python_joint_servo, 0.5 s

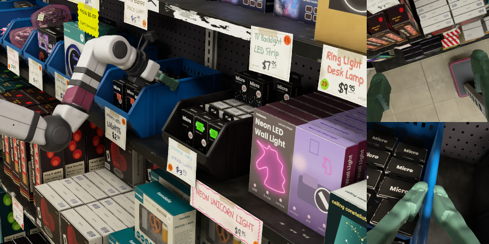R joints 54 13 92 7 -88 -166, 672 -226 134, 84 3 -55, 3 -100 -1, 3. L joints 45 117 119 -57 92 35, 290 285 258, 43 -4 -90, -8 -100 1, 100. Torso joints 916. Camera -186 -1490 612, 54 76 -36, 82 -57 2
right.servo_j([0.941, 0.223, 1.612, 0.116, -1.534, -2.901])
right.gripper.move(0.003)
left.servo_j([0.794, 2.050, 2.076, -0.989, 1.612, 0.610])
left.gripper.move(0.100)
torso.move(0.916)

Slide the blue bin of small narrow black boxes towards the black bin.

right.servo_j([0.921, 0.352, 1.588, 0.241, -1.487, -2.911])
right.gripper.move(0.000)
left.servo_j([0.801, 2.044, 2.077, -0.991, 1.619, 0.615])
